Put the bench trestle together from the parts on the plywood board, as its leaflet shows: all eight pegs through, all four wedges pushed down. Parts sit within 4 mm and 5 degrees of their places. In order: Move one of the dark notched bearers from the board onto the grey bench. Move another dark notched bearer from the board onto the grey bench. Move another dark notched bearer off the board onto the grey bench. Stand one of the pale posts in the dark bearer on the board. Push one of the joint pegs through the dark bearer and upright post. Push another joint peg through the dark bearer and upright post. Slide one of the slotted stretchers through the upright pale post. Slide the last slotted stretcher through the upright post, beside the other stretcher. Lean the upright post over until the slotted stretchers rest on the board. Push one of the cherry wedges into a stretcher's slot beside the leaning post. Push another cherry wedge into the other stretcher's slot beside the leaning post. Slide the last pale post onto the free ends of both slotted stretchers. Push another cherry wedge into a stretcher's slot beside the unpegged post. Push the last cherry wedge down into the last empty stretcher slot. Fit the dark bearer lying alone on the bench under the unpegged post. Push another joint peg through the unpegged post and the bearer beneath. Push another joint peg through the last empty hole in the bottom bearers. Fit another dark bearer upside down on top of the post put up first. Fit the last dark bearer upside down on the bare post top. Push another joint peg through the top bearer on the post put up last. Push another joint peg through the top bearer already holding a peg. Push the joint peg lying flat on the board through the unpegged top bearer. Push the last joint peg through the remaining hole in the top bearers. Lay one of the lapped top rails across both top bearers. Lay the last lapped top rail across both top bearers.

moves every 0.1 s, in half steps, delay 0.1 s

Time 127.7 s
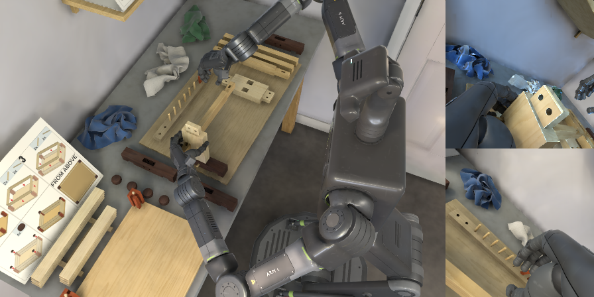C556 R484749496500599511408495539027t515526624i521568625m504568625r488568621l472570609e573677517 L468766439547527584587501451074t516498624i521409626m505408626r488408622l472411609e502765318

R551472607512496493500e589544534
R557480600509492491500e590556532
R563488594507490491500
R564502584503486490500 L502508498r499505500l501500500
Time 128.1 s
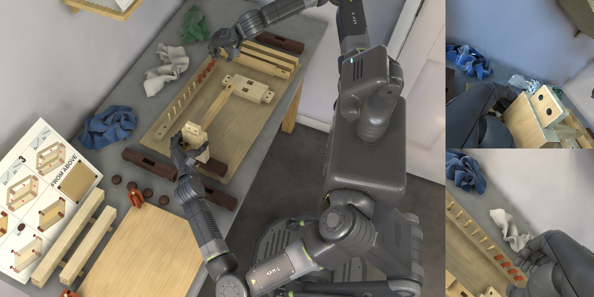C556 R495745516504598518406497534027t515526624i521568625m504568625r488568621l472570609e591688523 L468766439547527584587501451074t516498624i521409626m505408626r488408622l472411609e502765318

R563514572501480490500
R558526558499474490500
R551536541495472492500
R540540523494476494500e538614497
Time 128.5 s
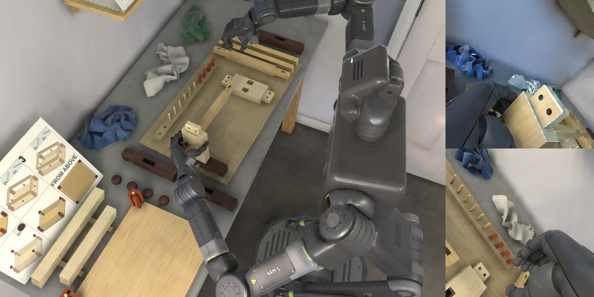C556 R507750529506598517402503519027t515526624i521568625m504568625r488568621l472570609e605709526 L468766439547527584587501451074t516498624i521409626m505408626r488408622l473411609e502765318

R524536506490482497500e520606495
R509528491490488499500e498590494
R495516478488492499500e481574493
R488516469490492497500e472566494 L502508498
